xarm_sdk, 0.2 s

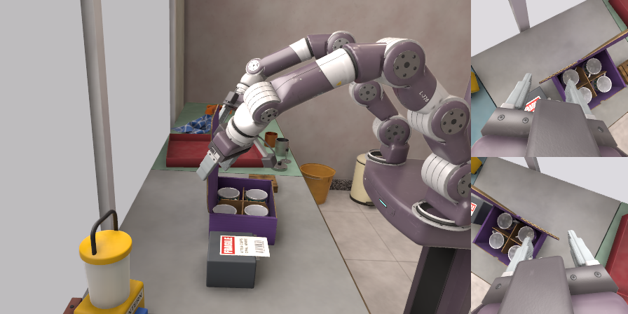R 614 -175 239, 44 38 -82, 62 -79 -3, 69. L 615 175 239, 44 -37 -82, -61 -79 3, 66. Base. Camera 556 949 566, 1 -93 -36, -100 -4 6
right.set_servo_cartesian([613.6, -175.0, 238.9, -177.7, -35.2, 36.9])
right.set_gripper_position(621)
left.set_servo_cartesian([614.9, 175.3, 239.2, 178.0, -34.9, -36.7])
left.set_gripper_position(598)
base.move(0.0, 0.0, 0.0)

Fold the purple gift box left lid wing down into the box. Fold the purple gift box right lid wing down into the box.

right.set_servo_cartesian([621.9, -166.7, 220.0, -177.6, -35.2, 36.3])
right.set_gripper_position(540)
left.set_servo_cartesian([624.0, 167.8, 222.2, 177.9, -34.8, -36.7])
left.set_gripper_position(517)
